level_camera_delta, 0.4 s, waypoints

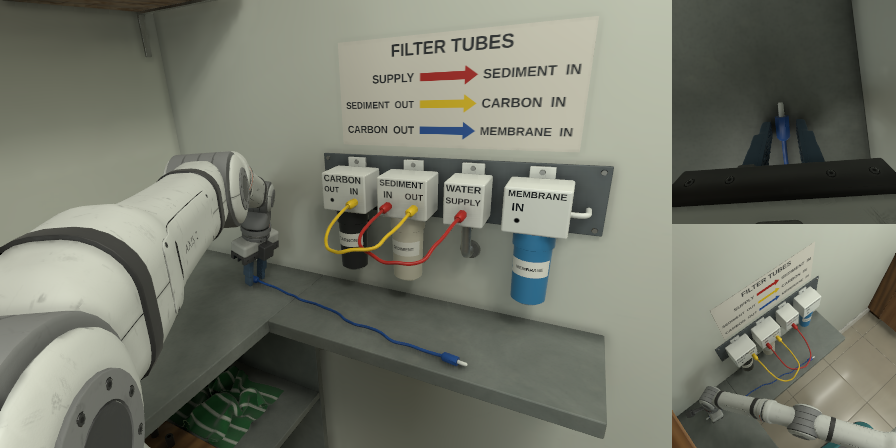R -231 468 913, -17 97 16, 60 -3 80, 29. Camera 483, -2 35 94, 100 6 0

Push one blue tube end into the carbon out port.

R500500500500500500471
